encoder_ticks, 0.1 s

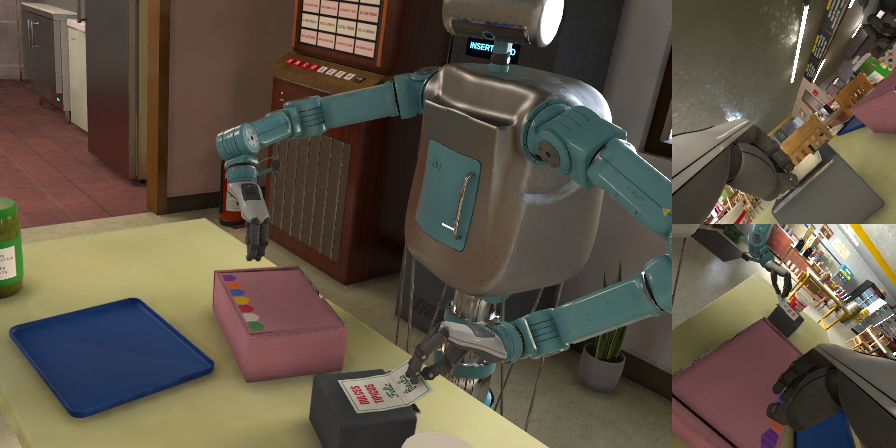R joints 75 26 -78 75 99 -62 -50, 517 -59 155, 0 0 -100, 1 100 0, 12, tips 15 33 124, 22 61 126, 4 60 125. L joints -25 77 -35 121 -79 -57 136, 366 356 110, 71 -4 -70, -70 4 -71, 0, tips 15 -41 124, 21 -52 125, 4 -52 125. Torso joints 353. Base. Camera 878 1112 667, -39 -86 -34, -92 38 10
2903,2344,1162,2896,3177,1343,1479,12,15,33,124,22,61,126,4,60,125,1767,2924,1653,3424,1154,1404,3590,0,15,-41,124,21,-52,125,4,-52,125,353,0,0,2048

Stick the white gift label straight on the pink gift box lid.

2903,2343,1162,2895,3177,1342,1478,13,15,33,124,22,61,126,4,60,125,1748,2984,1667,3474,1197,1372,3581,1,16,-51,120,20,-44,122,5,-46,122,353,0,0,2048
